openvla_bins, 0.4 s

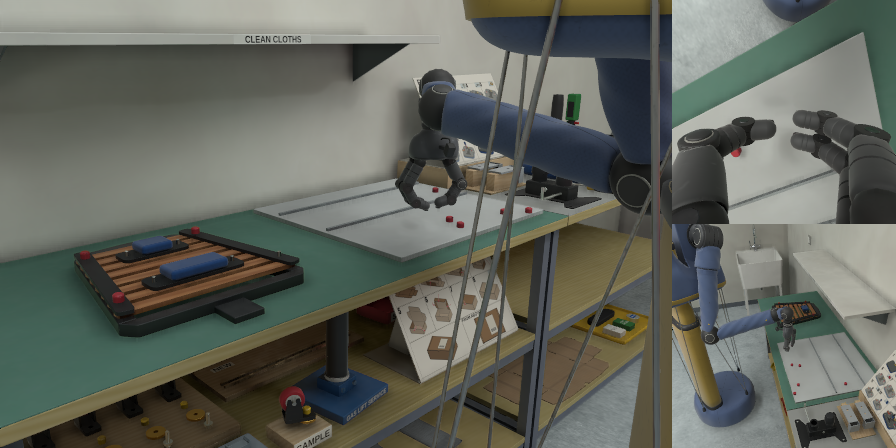R 212 -38 1405, -1 96 28, -97 5 -23, 18, tips 0 -21 158, 15 19 160, -15 19 160. Base. Camera 1199, 0 -96 -28

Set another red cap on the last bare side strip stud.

180 122 168 128 128 128 30 128 128 128 128 128 128 128 128 128 128 128 128
